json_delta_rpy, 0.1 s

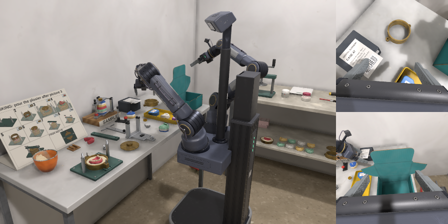R 274 -282 334, 82 0 -57, 0 -100 0, 110. L 554 -71 136, 26 -45 -85, -86 -50 0, 110. Base. Camera -522 1384 677, 49 -80 -35, -85 -52 -1

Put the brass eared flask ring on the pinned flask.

{"right": {"position": {"x": 0.3, "y": -0.3, "z": -0.1}}, "left": {"position": {"x": 9.4, "y": -19.9, "z": -4.9}, "rotation": {"roll": 0.3, "pitch": 0.1, "yaw": -1.5}}}
